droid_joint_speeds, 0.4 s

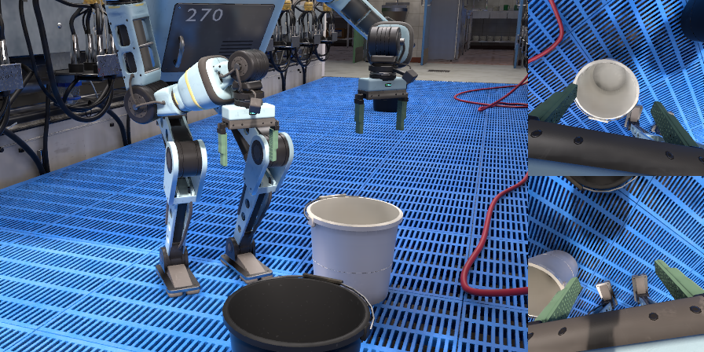R joints 39 -7 -37 113 -8 -115 33, 363 -33 446, 0 0 -100, 0 -100 0, 110. L joints 39 54 -20 131 49 -98 44, 370 319 494, 0 0 -100, 0 -100 0, 110. Torso joints 153. Camera 1604 -559 761, -88 40 -26, 41 91 0

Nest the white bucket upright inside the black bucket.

[-0.06, -0.10, 0.06, 0.04, -0.15, 0.00, -0.14, 0.00, 0.01, 0.02, 0.02, 0.05, 0.01, -0.01, 0.03, 0.00, -0.041]
